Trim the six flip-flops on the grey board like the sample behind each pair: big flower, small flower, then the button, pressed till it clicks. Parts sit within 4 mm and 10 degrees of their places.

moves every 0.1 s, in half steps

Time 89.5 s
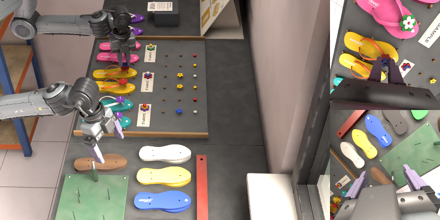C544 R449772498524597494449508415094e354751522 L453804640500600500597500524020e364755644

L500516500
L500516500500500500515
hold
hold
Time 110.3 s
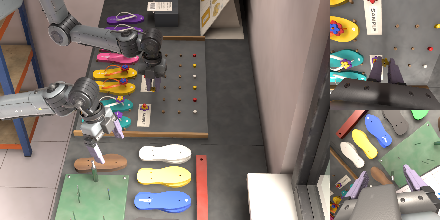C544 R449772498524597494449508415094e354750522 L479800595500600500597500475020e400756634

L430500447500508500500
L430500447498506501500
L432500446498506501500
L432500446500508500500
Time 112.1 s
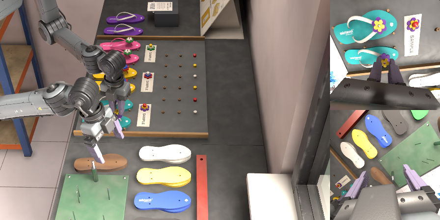C544 R449772498524597494449508415094e354750522 L449803571500600500593500463020e390758638

L498514501
L498516501
L500516500499500498515
hold
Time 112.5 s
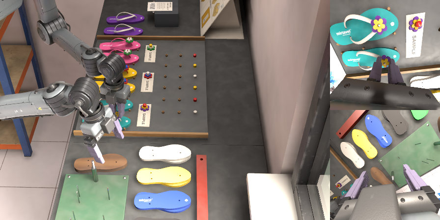C544 R449772498524597494449508415094e354750522 L449807571500600500593500463020e389758638

hold
hold
hold
hold
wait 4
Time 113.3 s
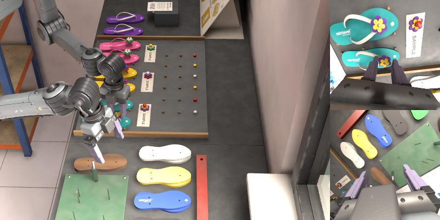C544 R449772498524597494449508415094e354750522 L449807571500600500593500463035e389758638

L503500501
hold
hold
hold
L500490500
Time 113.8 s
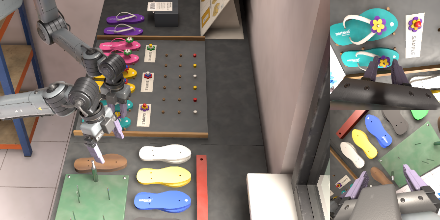C544 R449772498524597494449508415094e354750522 L449807571500600500593500463035e389758638

L500480500
L509476504
L525476510501498502492
L556484519500496500500
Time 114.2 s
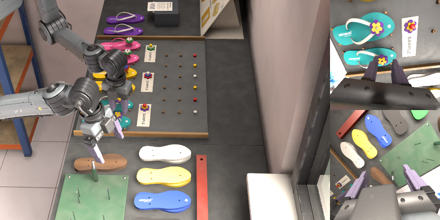C544 R449772498524597494449508415094e354750522 L452802573500600500593500463035e391757637

L584496531500496500500
L595504536500496500500
L596508535500494500500
L596512535500494500500
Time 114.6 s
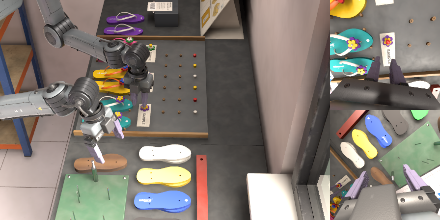C544 R449772498524597494449508415094e354750522 L471802580499600500594501467027e398757631

L596514535499494498500
L595518536501494497500
L595520536502496499500
L596518535500496500500
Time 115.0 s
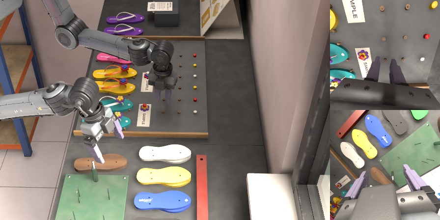C544 R449772498524597494449508415094e354750522 L490806587499600500595501470027e411753624

L596516535499494498500
L595516536501494497500
L592512535501496497500
L573506528502496499500
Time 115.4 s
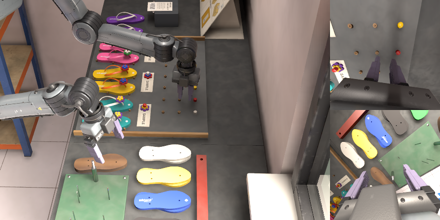C544 R449772498524597494449508415094e354750522 L514810596500600500597500474027e428745621

L549502519502496499500
L525500510
L508500502499498498500
hold
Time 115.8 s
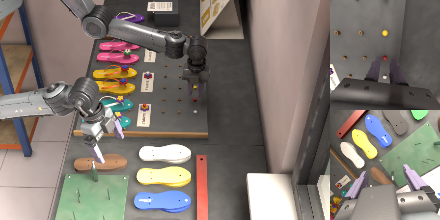C544 R449772498524597494449508415094e354750522 L521810599500600500597500476027e434740621

hold
hold
L500520500
L501538502e510492489
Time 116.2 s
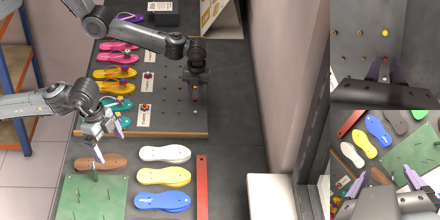C544 R449772498524597494449508415094e354750522 L521813599500600500597500476027e435740620

L501532502
L499516498
L500508500
hold
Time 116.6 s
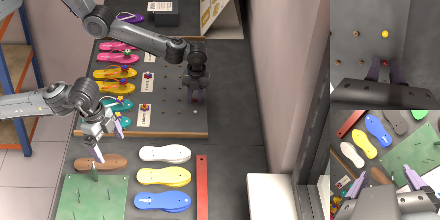C544 R449772498524597494449508415094e354751522 L521817599500600500597500476027e436739619

hold
L500500500500500500473
hold
hold
hold
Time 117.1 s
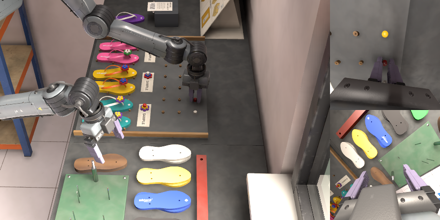C544 R449772498524597494449508415094e354751522 L521817599500600500597500476012e436739619

hold
hold
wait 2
L500488500
L497476499
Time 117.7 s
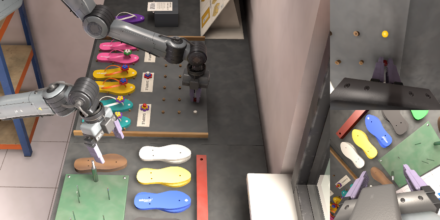C544 R449772498524597494449508415094e354751522 L521816599500600500597500476011e435739619

L485470495
L469468488
L448458480
L431448474
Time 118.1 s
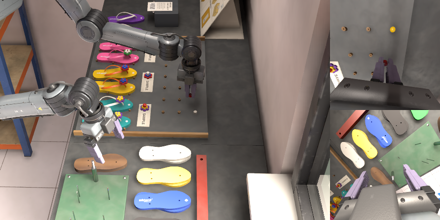C544 R449772498524597494449508415094e354751522 L514807596501600500597499476011e427745621

L422454472
L422468472
L424484471
L424494471
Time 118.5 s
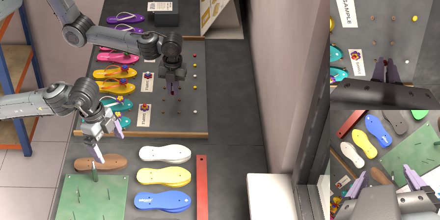C544 R449772498524597494449508415094e354751522 L497800590501600500597499476011e414752625

L424500471
L424502471
L424500471
L425500473
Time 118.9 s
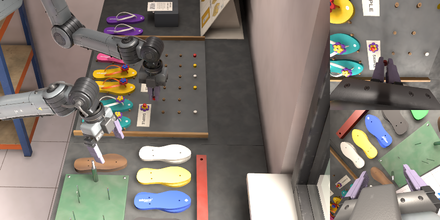C544 R449772498524597494449508415094e354751522 L480800583501600500597499476011e403756629

L425502473
L426500470e473506526
L426500470
L428500474
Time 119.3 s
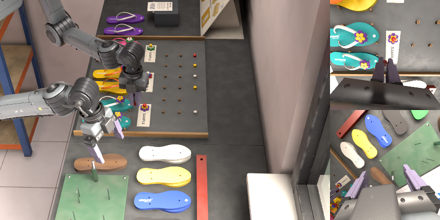C544 R449772498524597494449508415094e354751522 L463800577501600500597499476011e396757635

L434504477
L445506479
L460506485
L473508491
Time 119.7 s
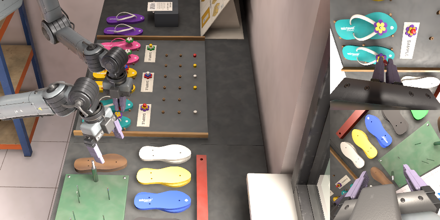C544 R449772498524597494449508415094e354751522 L451801572500600500597500476011e393757639

L486506497
L496502498
hold
hold
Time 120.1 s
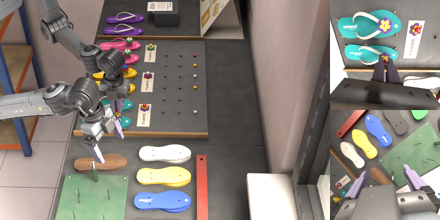C544 R449772498524597494449508415094e354751522 L449801571500600500597500476011e392758639

L500500500
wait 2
L498506501
L498512501
L498512501
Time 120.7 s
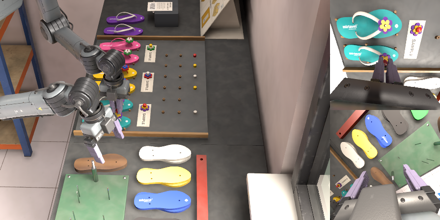C544 R449772498524597494449508415094e354751522 L449803571500600500597500476011e391758639

L500510500
L501510502
L500508500
hold
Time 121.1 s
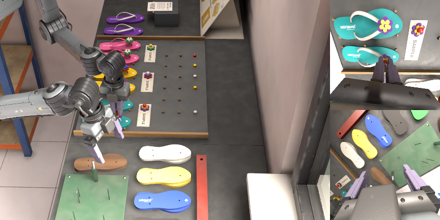C544 R449772498524597494449508415094e354751522 L449805572500600500597500476011e390758639

hold
L500502500500500500510
L500502500500500500507
hold
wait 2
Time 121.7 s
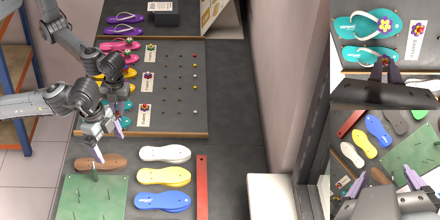C544 R449772498524597494449508415094e354751522 L449805572500600500597500476018e390758639

hold
hold
L500488500
L500476500500500500482
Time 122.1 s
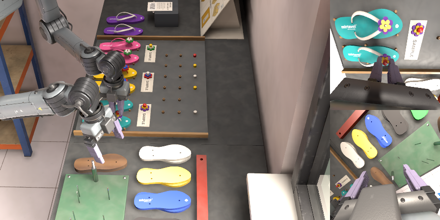C544 R449772498524597494449508415094e354751522 L449803571500600500597500476013e391758639

L503482501
hold
L500500500
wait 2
L500498500
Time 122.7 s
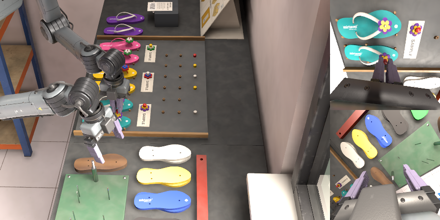C544 R449772498524597494449508415094e354751522 L449802572500600500597500476011e391758639

hold
L500502500
L500506500
L498508501
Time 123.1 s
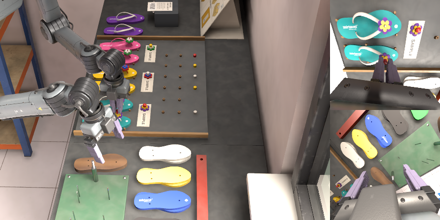C544 R449772498524597494449508415094e354751522 L449802572500600500597500476011e391758639

L498508501
L500506500
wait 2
L500500500500500500510
L500500500500500500509
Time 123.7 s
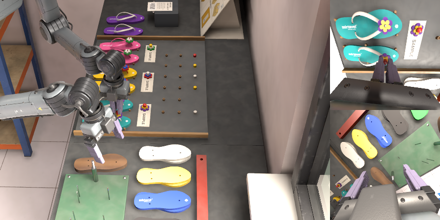C544 R449772498524597494449508415094e354751522 L449803572500600500597500476011e391758639

hold
hold
hold
hold
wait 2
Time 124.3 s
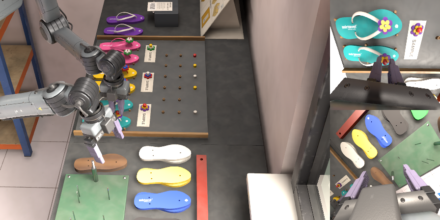C544 R449772498524597494449508415094e354751522 L449803572500600500597500476020e391758639

L500494500
L500488500500500500480
hold
hold
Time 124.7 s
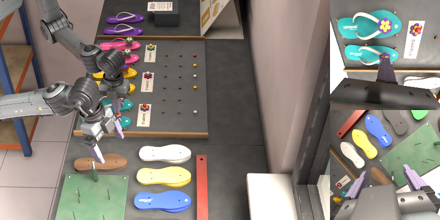C544 R449772498524597494449508415094e354751522 L449802572500600500597500476000e391758639

hold
hold
hold
L500508500
L499516503
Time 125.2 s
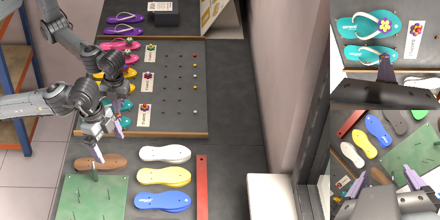C544 R449772498524597494449508415094e354751522 L449802571500600500597500476000e391758639

L498518504
L496526505
L496528505
L494530506
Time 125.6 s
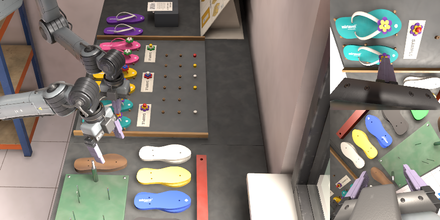C544 R450772498524597494449508415094e354750522 L449803571501600499597499476000e390757639

L494532506
hold
hold
L495518503
L497504502
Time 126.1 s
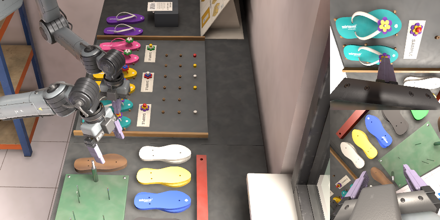C544 R449772498524597494449508415094e354751522 L449803571500600499597500476000e390758639

L498494501
L502486503
L514482515
L527486533500500500527
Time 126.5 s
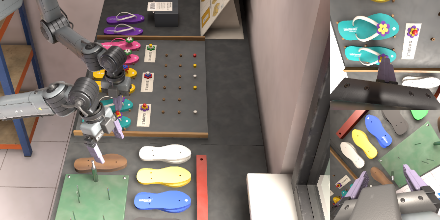C544 R449772498524597494449508415094e354751522 L451800574500600500597500476000e391758640

L542494554
L557500571
L562502579e503498505
L562502579
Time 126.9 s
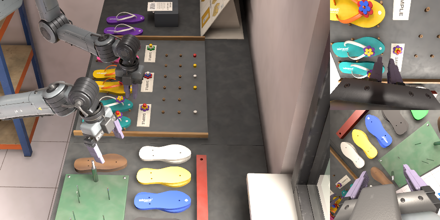C544 R449772498524597494449508415094e354751522 L463800590500600500597500476025e391757641

L564504578
L563506576
L563508576
L564510578
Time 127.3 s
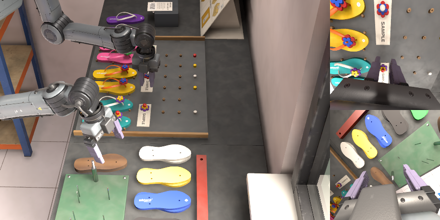C544 R449772498524597494449508415094e354750522 L477801607500600499597500476027e393757639

L564512578
L562514579
L562514579
L564514578
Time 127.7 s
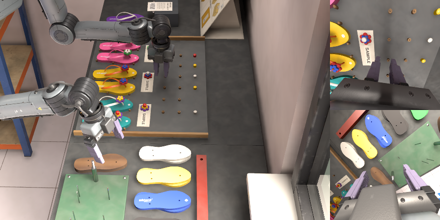C544 R449772498524597494449508415094e354750522 L491804625500600499597500476027e401756636

L564514578
L564514578
L562514579
L562512579
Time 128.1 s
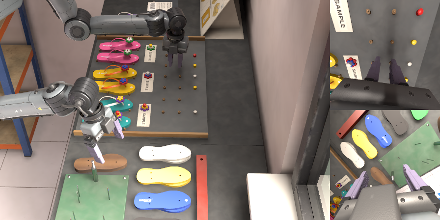C544 R449772498524597494449508415094e354750522 L505808643500600500597500476027e414753637

L562512579
L564510578
L564506578
L560504576
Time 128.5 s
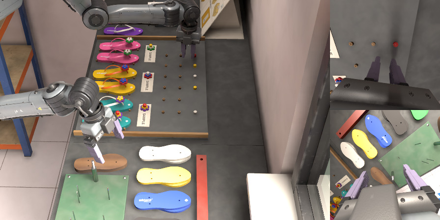C544 R449772498524597494449508415094e354751522 L518810659500600500597500476027e429745642

L547502558
L531502540
L515502521
hold
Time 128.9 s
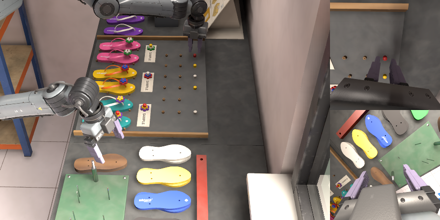C544 R449772498524597494449508415094e354750522 L525810669500600500597500476027e439737647

L500502500
hold
hold
hold
L500520500
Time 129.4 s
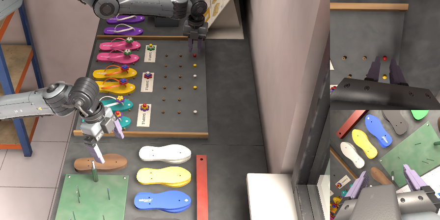C544 R449772498524597494449508415094e354750522 L525810669500600500597500476027e439737647

L500536500e516488495
L500530500
L502516499
L501508502
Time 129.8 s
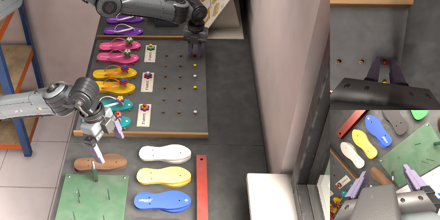C544 R449772498524597494449508415094e354750522 L526816668500600500597500476027e442735647

hold
hold
L500500500500500500473
hold
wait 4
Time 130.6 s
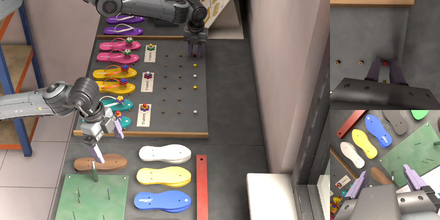C544 R449772498524597494449508415094e354750522 L526817669500600500597500476027e442735647

hold
hold
hold
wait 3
L500488500
